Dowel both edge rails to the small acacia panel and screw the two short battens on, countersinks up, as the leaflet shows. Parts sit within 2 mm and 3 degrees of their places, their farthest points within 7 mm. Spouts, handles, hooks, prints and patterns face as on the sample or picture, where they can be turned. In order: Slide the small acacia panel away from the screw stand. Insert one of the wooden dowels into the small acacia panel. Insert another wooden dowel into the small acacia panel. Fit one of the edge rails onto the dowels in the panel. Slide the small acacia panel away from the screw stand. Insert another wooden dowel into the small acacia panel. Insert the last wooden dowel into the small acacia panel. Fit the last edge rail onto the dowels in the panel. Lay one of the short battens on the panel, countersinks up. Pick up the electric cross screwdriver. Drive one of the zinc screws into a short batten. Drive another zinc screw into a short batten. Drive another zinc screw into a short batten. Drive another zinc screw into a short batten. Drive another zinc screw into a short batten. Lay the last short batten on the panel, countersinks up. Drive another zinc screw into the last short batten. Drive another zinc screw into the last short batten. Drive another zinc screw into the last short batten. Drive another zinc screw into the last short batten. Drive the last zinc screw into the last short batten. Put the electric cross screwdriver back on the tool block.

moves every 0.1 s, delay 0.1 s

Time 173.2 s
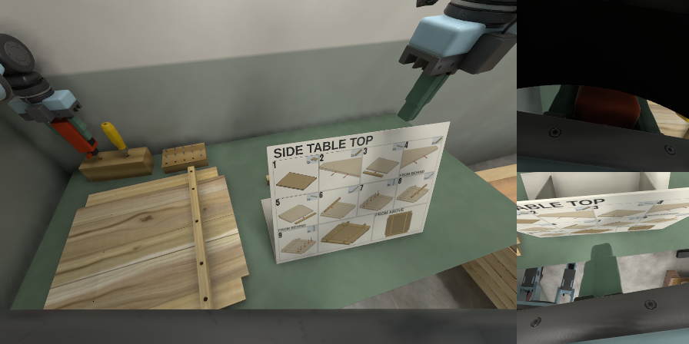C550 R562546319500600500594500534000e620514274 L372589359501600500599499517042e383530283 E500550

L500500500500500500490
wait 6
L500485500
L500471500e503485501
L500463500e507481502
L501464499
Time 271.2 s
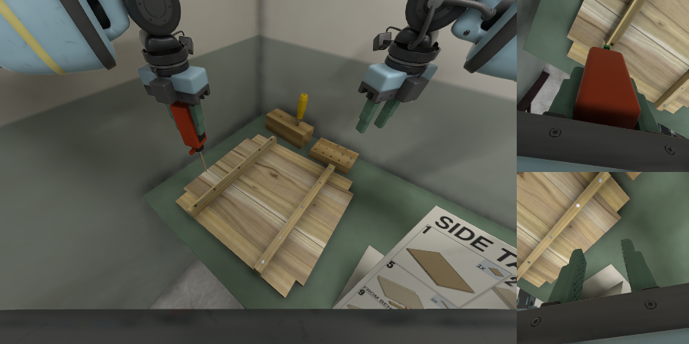C550 R563566338500600500594500534040e615522281 L463566339500600500594500465042e402518292 E500550

B499491433
B499491428
B499490424
B498490422
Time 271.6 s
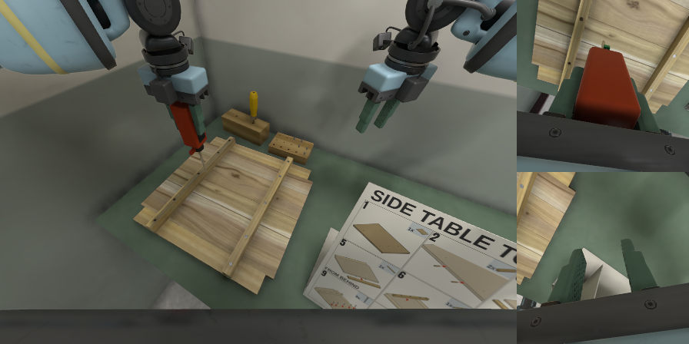C550 R563566338500600500594500534040e615522281 L463566339500600500594500465042e402518292 E500550

B498490423
B498490426
B499491430
B499492435
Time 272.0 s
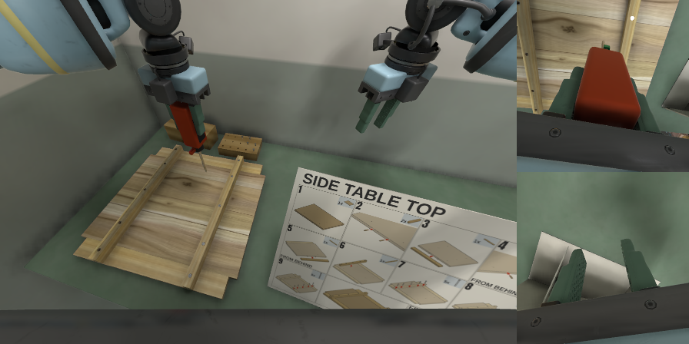C550 R563566338500600500594500534040e615522282 L463566339500600500594500465042e402518292 E500550

B499492441
B499493450
B500495460
B500496470
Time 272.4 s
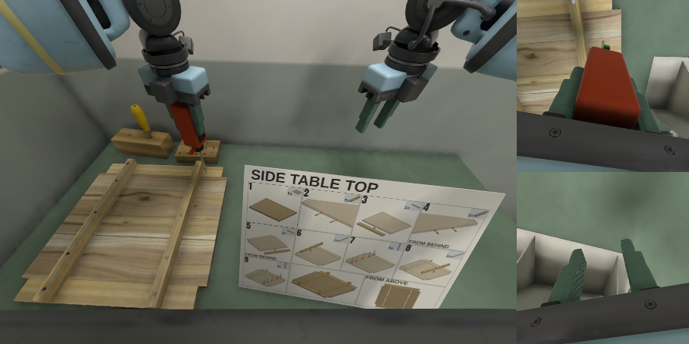C550 R563566338500600500594500534040e615522282 L463566339500600500594500465042e402518292 E500550

B500498481
hold
hold
hold
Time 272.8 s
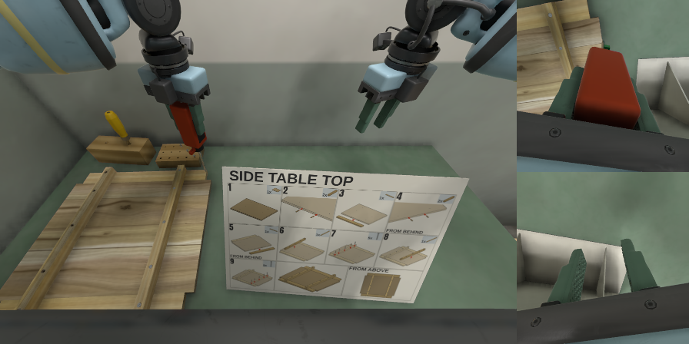C550 R563566338500600500594500534040e615522282 L463566339500600500594500465042e402518292 E500550

hold
hold
L484504508501497500500
L466509516502494500500
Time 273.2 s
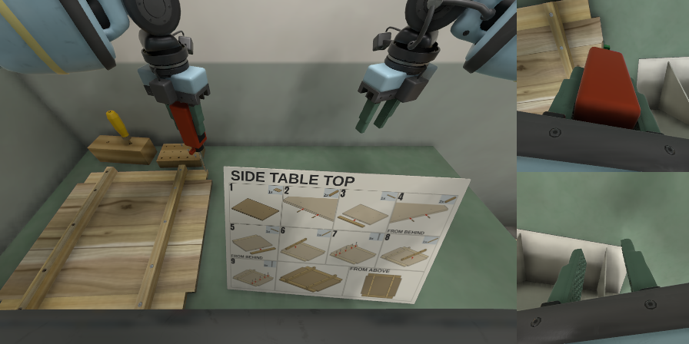C550 R563566338500600500594500534040e615522282 L463566339500600500594500465042e402518292 E500550

L456510522502492500500
L457505525502491500500
L467491532502491500500e500498499
L477479538503491500500e514490505
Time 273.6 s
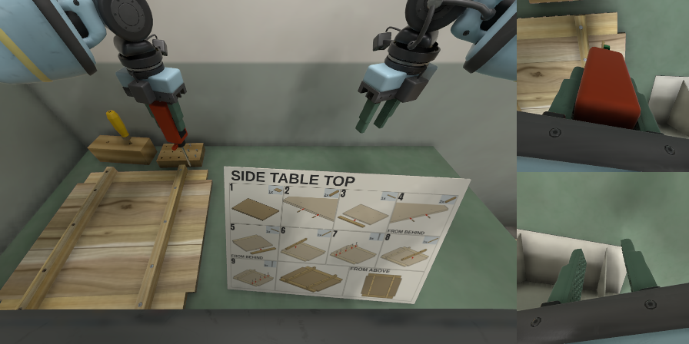C550 R563566338500600500594500534040e615522282 L447570348500600503597500476042e395522289 E500550

L481481542503491500500
L479493544503491500500
L478504541503492500500
L480510537503493500500
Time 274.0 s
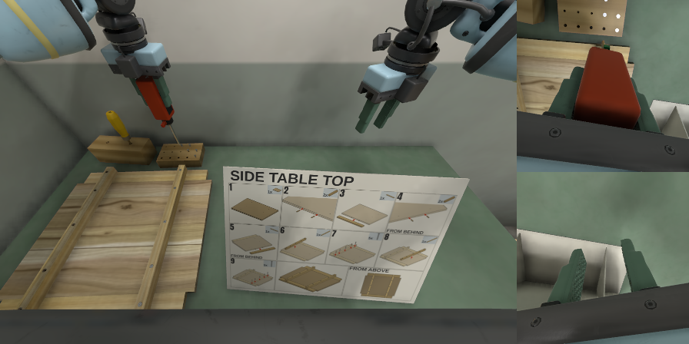C550 R563566338500600500594500534040e615522282 L436564366500600506599500490042e403521294 E500550

L483514531502495500500
L488520522502496500500
L493520514
L497510506
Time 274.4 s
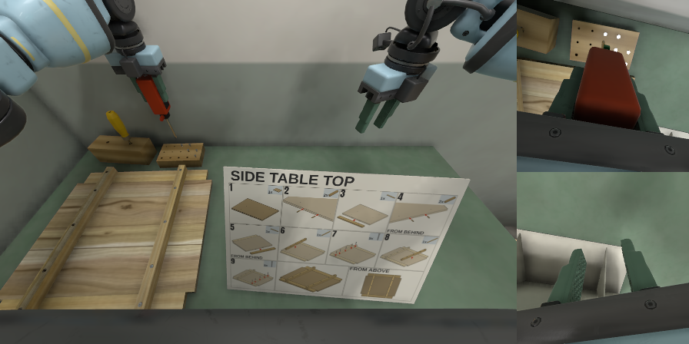C550 R563566338500600500594500534040e615522282 L429571379500600508600500499042e415527299 E500550

hold
hold
hold
hold
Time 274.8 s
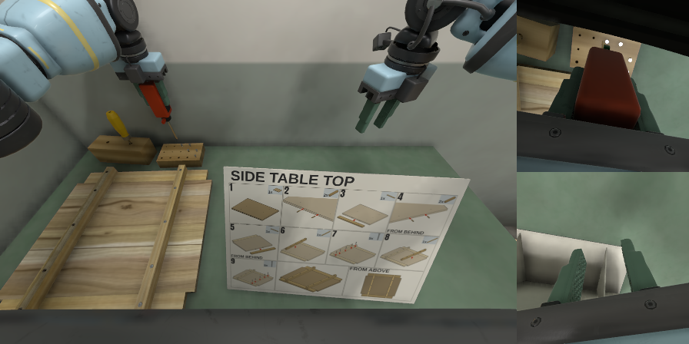C550 R563566338500600500594500534040e615522282 L428574381500600509600500499042e416528300 E500550

L505508499500499500500
L508516498
L506515498
L502508499
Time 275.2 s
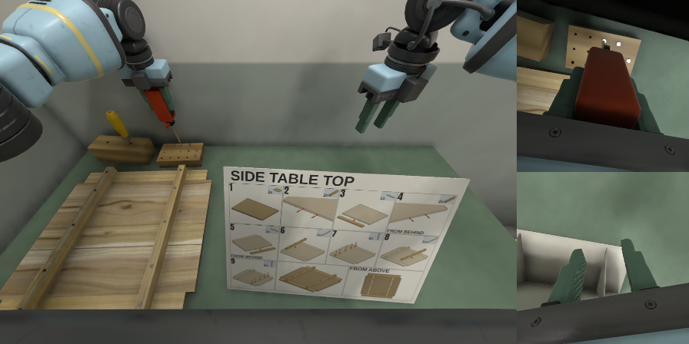C550 R563566338500600500594500534040e615522282 L430579380500600509600500500042e415530300 E500550

L500506499
L500507499
L500505500
hold
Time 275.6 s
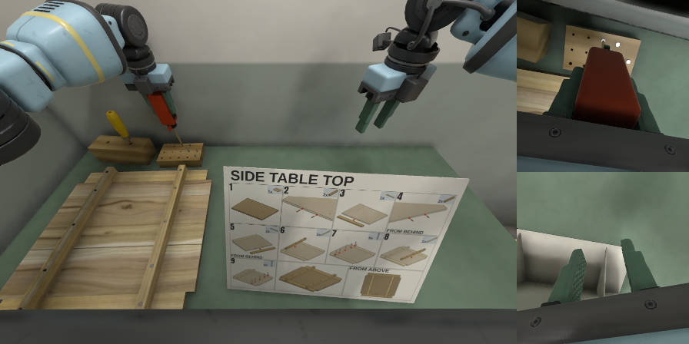C550 R563566338500600500594500534040e615522282 L430581380500599510600500500042e414531300 E500550

hold
L500505500
hold
hold
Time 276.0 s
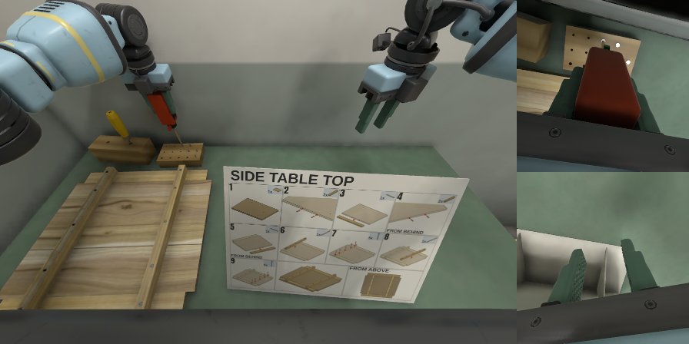C550 R563566338500600500594500534040e615522282 L430581381500600510600500500042e414531300 E500550

hold
hold
hold
L500492500
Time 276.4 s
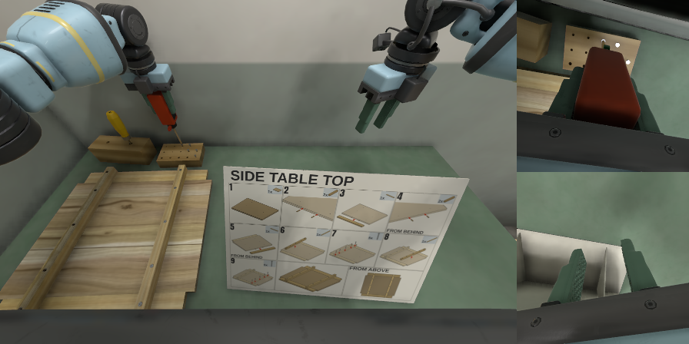C550 R563566338500600500594500534040e615522282 L430581381500600510600500500042e414531300 E500550

L500478500
L500468500e511482501
L500470499500500500500
L501481500
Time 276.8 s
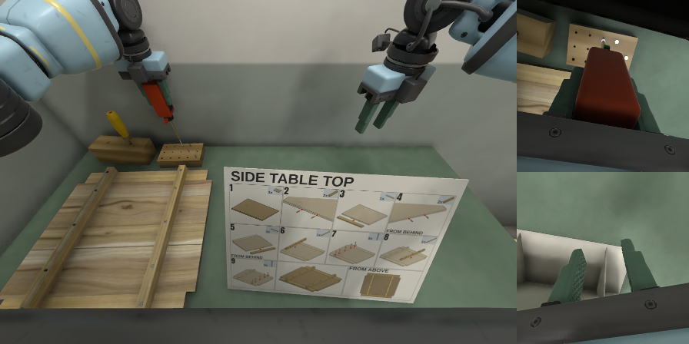C550 R563567339500600500594500534040e615523282 L430572381500600509600500500042e417529300 E500550

hold
hold
hold
hold
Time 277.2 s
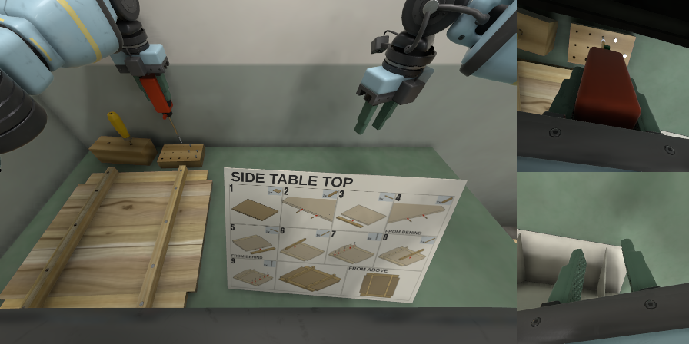C550 R563568339500600500594500534040e615522282 L430570381500600509600500500042e419527300 E500550

hold
L500499499
hold
hold
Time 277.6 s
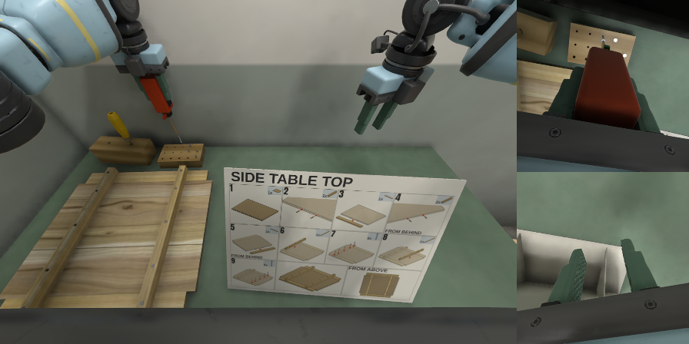C550 R563568339500600500594500534040e615522282 L430570381500600509600500500042e419527300 E500550

hold
E509498
E533493
E563487
E584483
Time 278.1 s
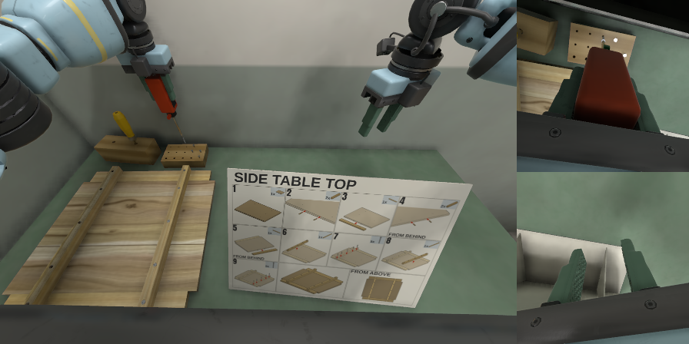C549 R568568336500600500595500530040e617522277 L437570383500600509600500495042e421527303 E502550

E586483
E565487
hold
hold
